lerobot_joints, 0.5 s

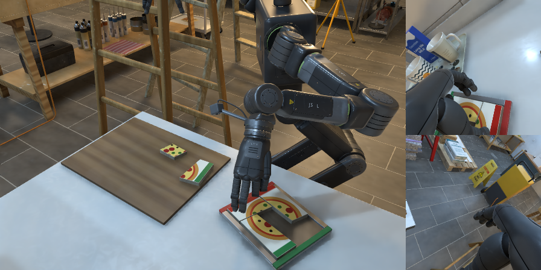R joints 130 7 -78 89 -93 101 -99, 430 63 321, 0 0 -100, 100 0 0, 96, tips 15 -12 123, 21 106 124, 4 106 125, -13 107 122, -28 104 102. L joints 112 125 -93 116 49 -86 63, 204 681 76, 1 6 -100, -25 -97 -6, 64, tips 15 -7 124, 24 -87 125, 7 -86 125, -10 -41 64, -21 -39 57. Torso joints 228. Base. Camera 287 1264 654, 1 -82 -57, -100 -1 0
{"right_j1.pos": 129.9, "right_j2.pos": 7.2, "right_j3.pos": -78.4, "right_j4.pos": 88.7, "right_j5.pos": -93.1, "right_j6.pos": 101.2, "right_j7.pos": -99.1, "right_grip.pos": 100, "right_thumb_x.pos": 14.9, "right_thumb_y.pos": -12.0, "right_thumb_z.pos": 123.1, "right_index_x.pos": 21.1, "right_index_y.pos": 105.6, "right_index_z.pos": 124.2, "right_middle_x.pos": 3.9, "right_middle_y.pos": 106.3, "right_middle_z.pos": 125.3, "right_ring_x.pos": -12.5, "right_ring_y.pos": 106.7, "right_ring_z.pos": 121.6, "right_little_x.pos": -28.2, "right_little_y.pos": 104.3, "right_little_z.pos": 102.2, "left_j1.pos": 112.0, "left_j2.pos": 124.9, "left_j3.pos": -92.6, "left_j4.pos": 116.0, "left_j5.pos": 49.5, "left_j6.pos": -86.1, "left_j7.pos": 63.2, "left_grip.pos": 67, "left_thumb_x.pos": 15.0, "left_thumb_y.pos": -7.0, "left_thumb_z.pos": 124.2, "left_index_x.pos": 23.9, "left_index_y.pos": -86.5, "left_index_z.pos": 125.3, "left_middle_x.pos": 6.5, "left_middle_y.pos": -86.3, "left_middle_z.pos": 125.3, "left_ring_x.pos": -9.8, "left_ring_y.pos": -40.9, "left_ring_z.pos": 64.3, "left_little_x.pos": -21.3, "left_little_y.pos": -39.4, "left_little_z.pos": 57.4, "t1.pos": 228.3, "forward.pos": 0.0, "left.pos": 0.0, "turn_left.pos": 0.0}

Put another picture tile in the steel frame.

{"right_j1.pos": 129.8, "right_j2.pos": 7.3, "right_j3.pos": -78.9, "right_j4.pos": 89.1, "right_j5.pos": -93.0, "right_j6.pos": 100.7, "right_j7.pos": -98.9, "right_grip.pos": 100, "right_thumb_x.pos": 14.9, "right_thumb_y.pos": -12.0, "right_thumb_z.pos": 123.1, "right_index_x.pos": 21.1, "right_index_y.pos": 105.6, "right_index_z.pos": 124.3, "right_middle_x.pos": 3.9, "right_middle_y.pos": 106.3, "right_middle_z.pos": 125.3, "right_ring_x.pos": -12.6, "right_ring_y.pos": 106.7, "right_ring_z.pos": 121.6, "right_little_x.pos": -28.2, "right_little_y.pos": 104.3, "right_little_z.pos": 102.2, "left_j1.pos": 107.8, "left_j2.pos": 102.9, "left_j3.pos": -95.7, "left_j4.pos": 115.0, "left_j5.pos": 53.8, "left_j6.pos": -115.3, "left_j7.pos": 111.1, "left_grip.pos": 67, "left_thumb_x.pos": 14.7, "left_thumb_y.pos": -6.7, "left_thumb_z.pos": 124.2, "left_index_x.pos": 23.9, "left_index_y.pos": -86.7, "left_index_z.pos": 125.3, "left_middle_x.pos": 6.5, "left_middle_y.pos": -85.8, "left_middle_z.pos": 125.3, "left_ring_x.pos": -9.8, "left_ring_y.pos": -40.1, "left_ring_z.pos": 65.9, "left_little_x.pos": -21.7, "left_little_y.pos": -39.7, "left_little_z.pos": 58.6, "t1.pos": 230.7, "forward.pos": 0.0, "left.pos": 0.0, "turn_left.pos": 0.0}
